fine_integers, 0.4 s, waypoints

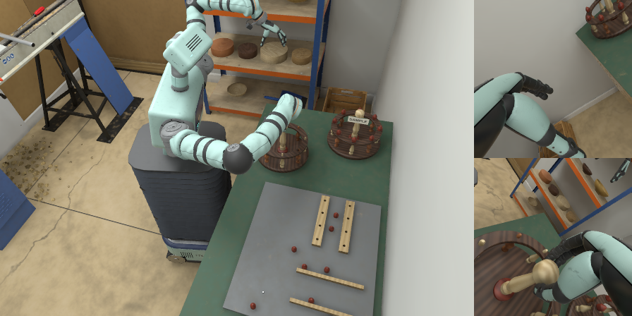R 459 -55 1047, 1 -1 -100, -6 100 -1, 30, tips 12 18 104, 20 61 106, 5 61 106. L 403 370 1146, 0 0 -100, -100 0 0, 81, tips 13 10 103, 18 -89 104, 3 -90 105. Base. Camera 452 -1070 2014, -12 65 -75, 99 10 -8
45857,-5493,104656,-898,31276,-128,3031,1244,1807,10428,1995,6131,10553,535,6066,10557,40258,37017,114636,22176,-22249,3,8060,1274,1033,10331,1778,-8907,10424,343,-8957,10524,0,0,0

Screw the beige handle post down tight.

45664,-5430,104698,8611,30184,-185,1285,1457,3521,10098,1898,5265,10408,538,5219,10312,40047,36950,114740,22215,-22220,-11,8060,1274,1033,10331,1781,-8907,10425,343,-8957,10524,3,-2,2
